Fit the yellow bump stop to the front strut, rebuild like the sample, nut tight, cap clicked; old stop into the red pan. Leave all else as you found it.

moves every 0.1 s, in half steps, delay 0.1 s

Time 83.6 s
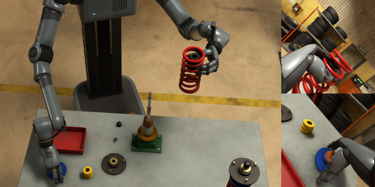C550 R419927496500600499531499405096t517487622i529606623m506607625r487540567e395858604 L560800535413500450450509586037t520489624i525434624m506438625r486457556e568855652

hold
hold
R499478502
R499456502t500503501i500498501m500497500
R507432505t500508502i499492501m500492500e465490508
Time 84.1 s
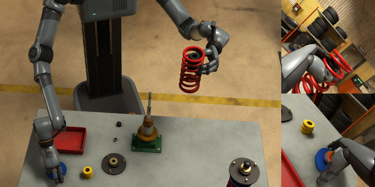C550 R419924495500600499531499405096t517487622i529606623m506607625r487540567e393857605 L560799535413500450450509586037t520489624i525434624m506438625r486457556e568855652

R517418511499500497500t500512502i499489501m500488500
R540422524500506489500t500510501i499488500m500488500
R562436535501514481500t500511500i499488500m500488500
R577450540502516477500t500510500i499489500m500489500
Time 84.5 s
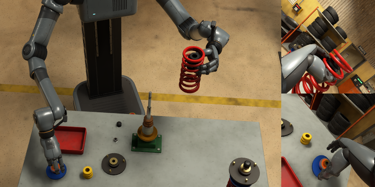C550 R425909499505600499528497404077t517499624i528592625m506593625r487540567e387858609 L559799535413500450450509586037t520489624i525434624m506438625r486457556e568855652

R582458543503516475500t500509500i500495500m500495500
R581462544502514477500t500504500i500497500m500496500
R581462544500514477500t500499500i500499500m500499500
R583462545500516477500t500504500i500496500m500496500r500500499
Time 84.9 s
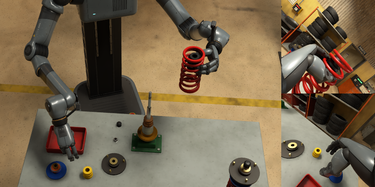C550 R443900508522597498516494401059t517509624i527584625m506585625r487540567e390864615 L560799535413500450450509586037t520489624i525434624m506438625r486457556e568855652

R583462545500516477500t500500499i500499500m500499500r500501500
R583462545500514477500t500503500i500498500m500497500
R583462545502514477500t499500500i500501500m500501500
R583462545502516477500m500501500
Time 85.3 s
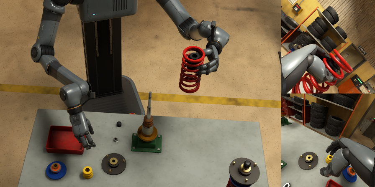C550 R462891517539592495503493400055t517510624i527582625m506582625r487541567e397871620 L560799535413500450450509586037t520489624i525434624m506438625r486457556e568855652

R583462545500516477500r500499500
R583462545500514477500i500501500
R583462545500514478500
R583464545502514479500t501500500e547512518
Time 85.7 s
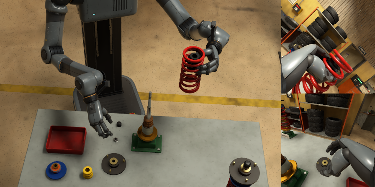C550 R481883526553584490490495401057t516510624i527583625m506584625r487540567e408876625 L560799535413500450450509586037t520489624i525434624m506438625r486457556e568855652

R583464545502514477500e530504505
R578464543500514478500e517498496
R570468540499514480500e514498491
R555474530499510485500e511496489
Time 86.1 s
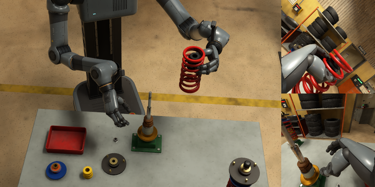C550 R499875535564575484479498402057t517510624i527583625m506584625r487540567e414876625 L560799535413500450450509586037t520489624i525434624m506438625r486457556e568855652

R537482521502506490500e503494486
R517492511502502494500e497494490
R502496505e497498497
Re497500501
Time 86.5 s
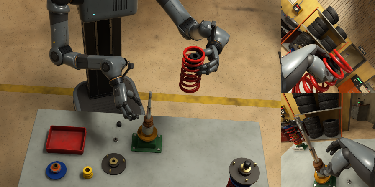C550 R506872539568571482475500403057t517510624i527583625m506584625r487540567e414875623 L560799535413500450450509586037t520489624i525434624m506438625r486457556e568855652

hold
hold
hold
R509510499
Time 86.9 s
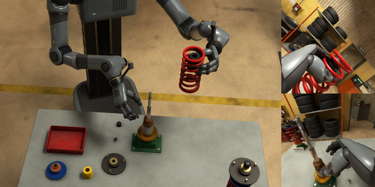C550 R506872539568571483475500403057t517510624i527583625m506584625r487540567e414875623 L560799535413500450450509586037t520489624i525434624m506438625r486457556e568855652

R521522495
R530530494e507494488
R533532493498502499500e500488477
R531532493e507490483 Lt501461491i500510497
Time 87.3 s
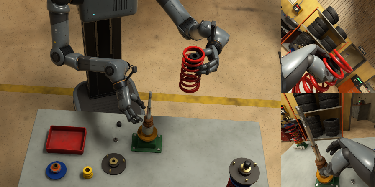C550 R512878537568571482475500403057t517510624i527583625m506584625r487540567e416874621 L560799535413500450450509586037t520489624i525434624m506438625r486457556e568855652

R526528495t500502500i500497500m500497500e514494492
R523522496t500504500i500495500m500495500e512494492
R518518498t500504500m500495500e508494490
R511510500t500504500i500495500m500495500e503496493
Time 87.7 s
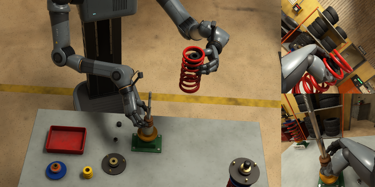C550 R517884536568571482474500403051t517513624i527580625m506580625r487540567e418873619 L560799535413500450450509586037t519489624i525434624m506438625r486457556e568855652

Rt500504500i500495500m500495500
Rt500504500i500495500m500495500
Rt500504500i500495500m500495500
Rt500504500i500500499m500494500
